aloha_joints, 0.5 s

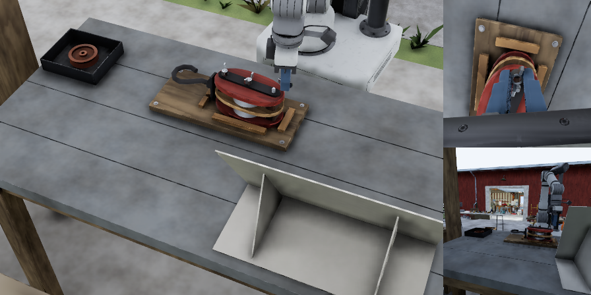R joints -19 3 120 0 57 -96, 429 123 963, 0 0 -100, 91 41 0, 14. Torso joints 387. Base. Camera 1413 615 1932, -56 -39 -73, -53 84 -4
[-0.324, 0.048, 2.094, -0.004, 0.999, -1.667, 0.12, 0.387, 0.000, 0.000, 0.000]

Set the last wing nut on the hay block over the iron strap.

[-0.291, 0.053, 2.093, -0.003, 0.996, -1.700, 0.06, 0.387, 0.000, 0.000, 0.000]
